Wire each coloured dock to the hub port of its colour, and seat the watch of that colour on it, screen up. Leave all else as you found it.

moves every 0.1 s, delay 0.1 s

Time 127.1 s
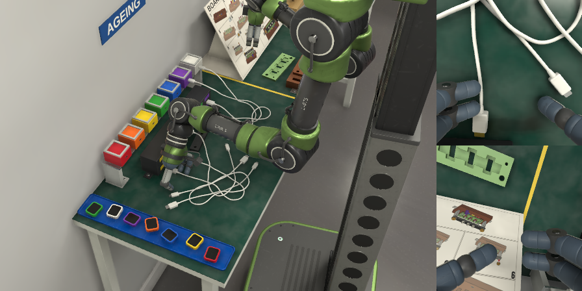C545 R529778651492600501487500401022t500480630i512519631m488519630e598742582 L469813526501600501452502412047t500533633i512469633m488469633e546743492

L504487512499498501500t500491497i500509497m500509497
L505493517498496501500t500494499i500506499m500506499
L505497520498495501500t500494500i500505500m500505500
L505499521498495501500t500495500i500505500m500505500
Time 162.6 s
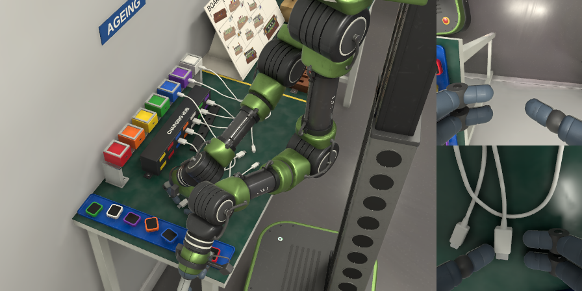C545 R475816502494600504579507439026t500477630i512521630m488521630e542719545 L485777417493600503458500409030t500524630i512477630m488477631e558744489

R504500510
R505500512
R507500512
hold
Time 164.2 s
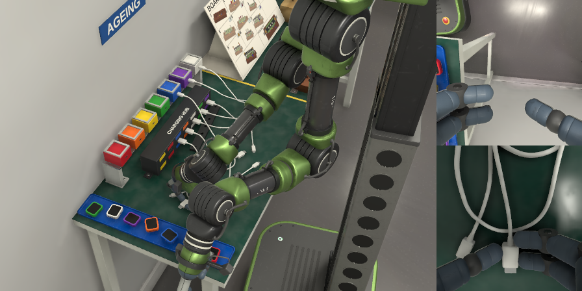C545 R476817506494600504579507439011t500485630i512512631m488515630e546724550 L485777417493600503458500409030t500524630i512477630m488477631e558744489

Rt500505498i500499499
Ri500498499
hold
hold
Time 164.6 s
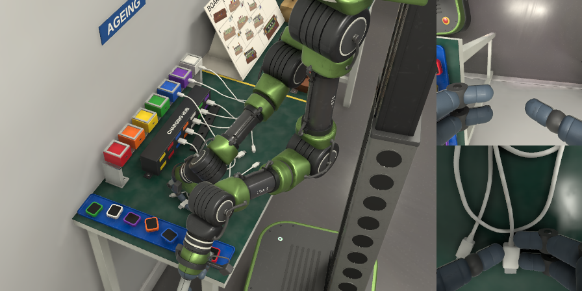C545 R476817506494600504579507439010t500487629i512513630m488515630e546724550 L485777417493600503458500409030t500524630i512477630m488477631e558744489

R501495501500503500500t500504498i500497499m500496499
R500490502499505500500
R497486505499510500500
R494485509498513501500t500503498i500498499m500497499
R492486515497517501500
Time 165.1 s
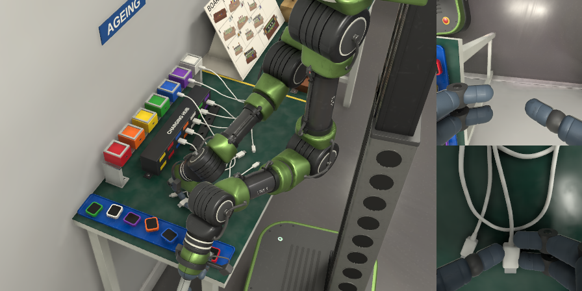C545 R475814507495600504575506434009t500487629i512512630m488515631e546725551 L485777417493600503458500409030t500524630i512477630m488477631e558744489

R490488520496520502500
R489490524496523503500
R489491525497524503500
R491493525498523502500
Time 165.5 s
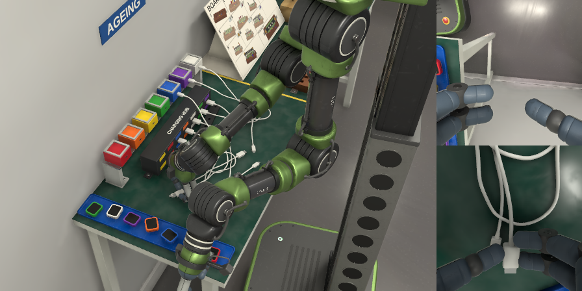C545 R472810513493600501557505418009t500487629i512512630m488515631e545726555 L485777417493600503458500409030t500524630i512477630m488477631e558744489

R493494524499522500500
R495495524500522499500
R497495524500522499500
R498496525500521499500
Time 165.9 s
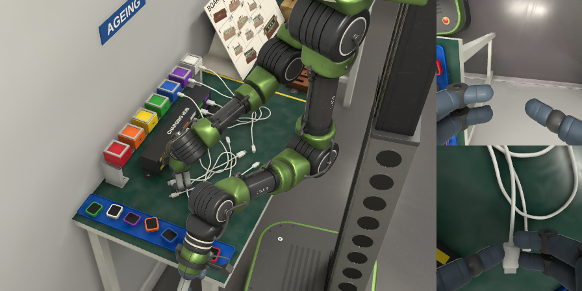C545 R469809521493600501534504406009t500487629i512512630m488515631e541725556 L485777417493600503458500409030t500524630i512477630m488477631e558744489

R500497525499521498500
R501497525499521498500
R504498524499521498500
R506498523500521498500
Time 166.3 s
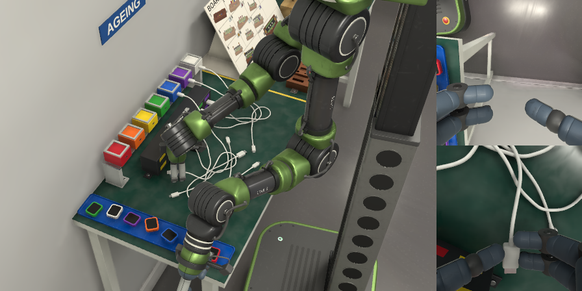C545 R469808529495600502510502401009t500487629i512512630m488515631e539725559 L485777417493600503458500409030t500524630i512477630m488477631e558744489

R509499521499521498500
R509499520499521498500
R510500519499521498500
R510500519499521498500
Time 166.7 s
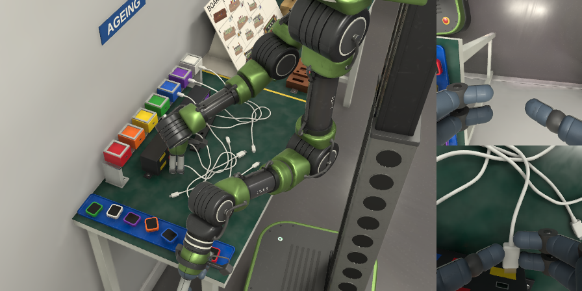C545 R471808536498600502486501401009t500487629i512512630m488515631e539727563 L485777417493600503458500409030t500524630i512477630m488477631e558744489

R510501520499520498500
R510501520500513500500
R509502520502505503500
R506501514
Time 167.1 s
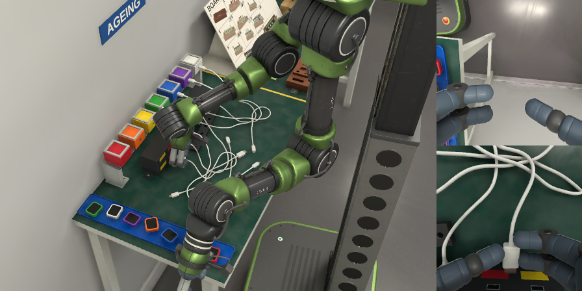C545 R474808542499600501466501406009t500487629i512512630m488515631e541729567 L485777417493600503458500409030t500524630i512477630m488477631e558744489

R504500508502498502500
R502499503501499501500
hold
hold
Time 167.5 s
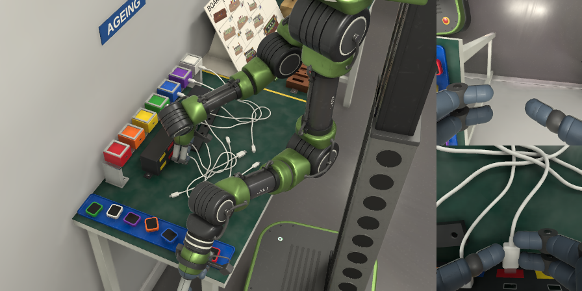C545 R475808545497600503467502405009t500487629i512512630m488515631e543731568 L485777417493600503458500409030t500524630i512477630m488477631e558744489

hold
R494500504498499502500
R489500507495498504500
R487500508
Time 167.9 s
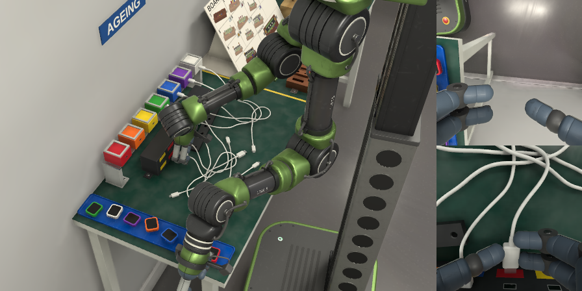C545 R474808545496600502468501405009t500487629i512512630m488515631e543731569 L485777417493600503458500409030t500524630i512477630m488477631e558744489

R489499506497499503500
R491499504
R492500504
hold
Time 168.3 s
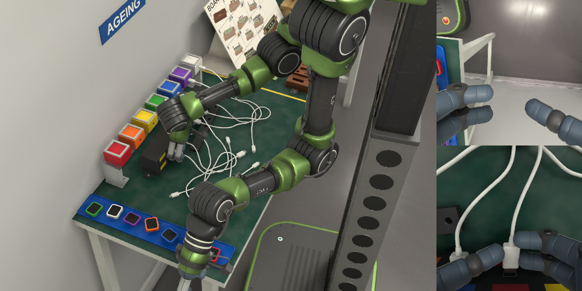C545 R470809547493600499469497405009t500487629i512512630m488515631e542731570 L485777418493600503458500409030t500524630i512477630m488477631e558744489

hold
Rt500504498m500496498
Ri500497498
Rm500495498
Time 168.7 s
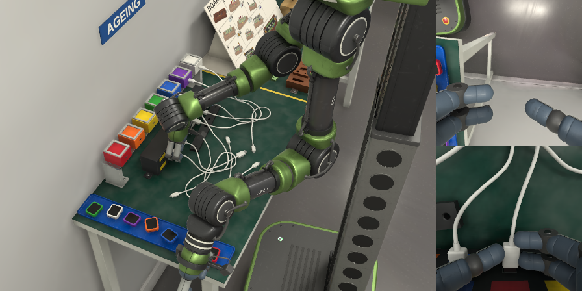C545 R469809547493600499469497405009t500487629i512513630m488515631e542730570 L485777417493600503458500409030t500524630i512477630m488477631e558744489

Rt500504498
R497499503t500506497i500495498m500494497
R493498505t500507497m500493497
R489498506
R486498508
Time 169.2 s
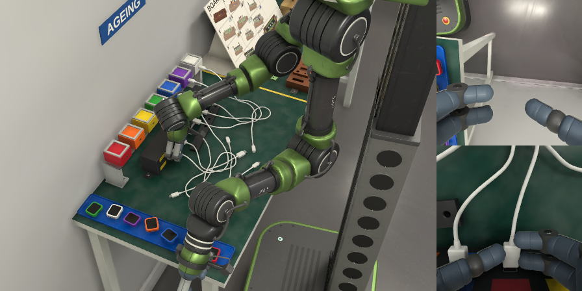C545 R468809548493600499469497405008t500488629i512513630m488515631e541730570 L485777417493600503458500409030t500524630i512477630m488477631e558744489

R485498508
hold
hold
hold
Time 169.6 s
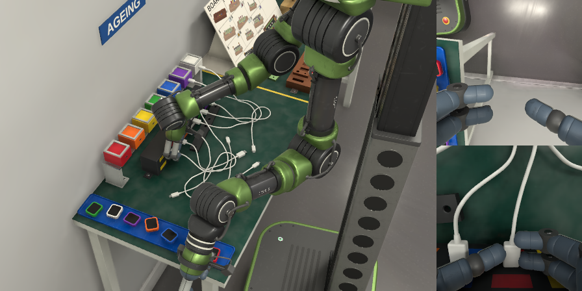C545 R467809548493600499470497405008t500488629i512513630m488515631e539729570 L486777417492600504458500409030t500524630i512477630m488477631e558744489

hold
R495498502
R501498500
R502498500t500503498i500497499m500496498
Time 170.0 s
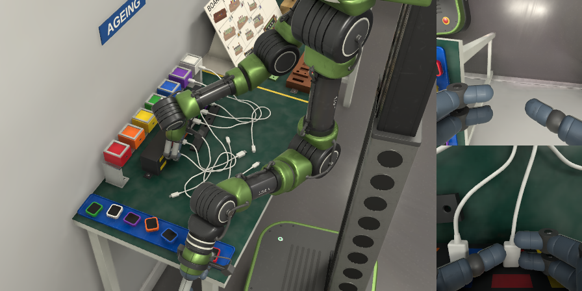C545 R467809548492600499470497405008t500488629i512513630m488515631e540730570 L485777417492600503458500409030t500524630i512477630m488477631e558744489

Rt500497500i500502500m500500499
Rt500492500i500506500m500504499
Rt500492501i500506500
Rt500493501i500506500m500503499
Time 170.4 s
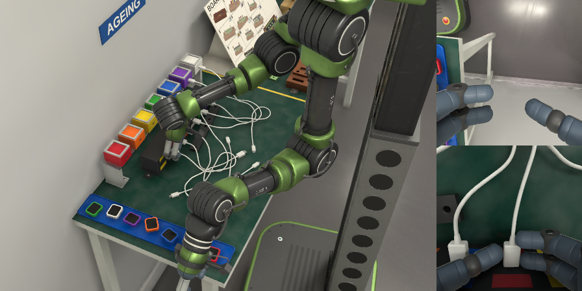C545 R467808548492600499469497405018t500482629i512517630m488518630e541730570 L485777418493600503458500409030t500524630i512477630m488477631e557744489

Rt500497500i500505500m500502500
Rt500499500i500501500m500501500
hold
hold
R502499501
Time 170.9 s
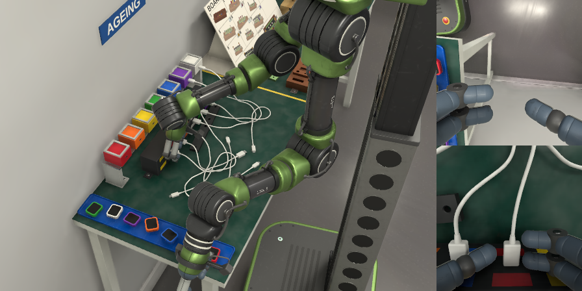C545 R468808548492600499469497405023t500479629i512519630m488519630e541730570 L485777417493600503458500409030t500524630i512477630m488477631e558744489

hold
R503500501
hold
R502500500
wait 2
R505485499 L497501518500487500500t500495500i500505500m500505500
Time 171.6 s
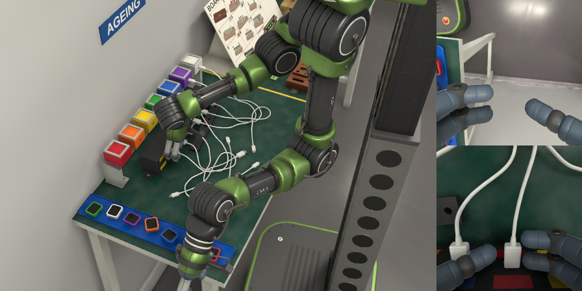C545 R468809548492600499469497405023t500479629i512519630m488519630e541730570 L485777417493600503458500409030t500524630i512477630m488477631e558744489

R511471499 L492503536500475499500
R523464508498496504500 L489504549500464499500t500495500m500505500
R534465521497493508500 L489504551499459499500t500495500i500505500m500505500
R544471539497492508500 L489503550499456500500t500498499i500501500m500501499
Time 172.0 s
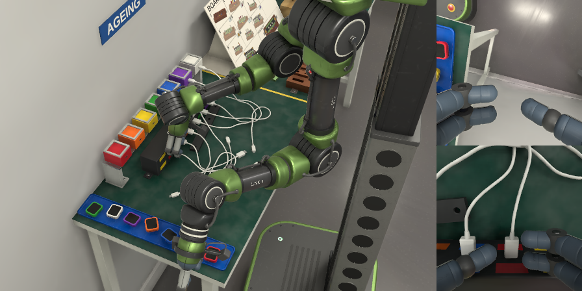C545 R472800549490600498471495404023t500479629i512519630m488519630e551736575 L482779428493600502484501401020t500519630i512481630m488482631e560743489

R547476554499493506500 L489503548499454500500t500496498i500503499m500503499
R548480563502494502500 L489503547499454502500t500499500i500501500m500501500
R547483566503495500500 L489504547498456505500t500497499i500502499m500503499
R546483566504497497500 L489505547498461514500t500501501i500501500m500501500
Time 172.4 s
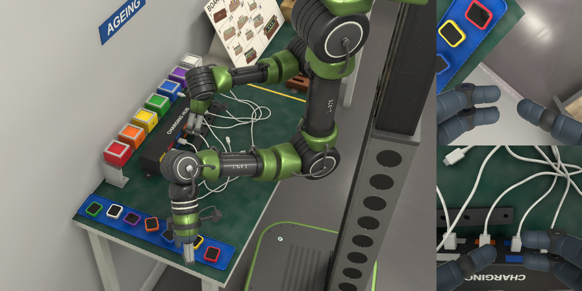C545 R488791569484599496480493402023t500479629i512519630m488519630e573743587 L478780446492600495541499409014t500515629i512484630m488485630e557744486

R546484566504498495500 L491505548499466524500i500501501
R546483567504500494500 L494505545503468529500t500501501
R547483567503500494500 L496504541508467530500
R547483566502499496500 L497503535513466528500
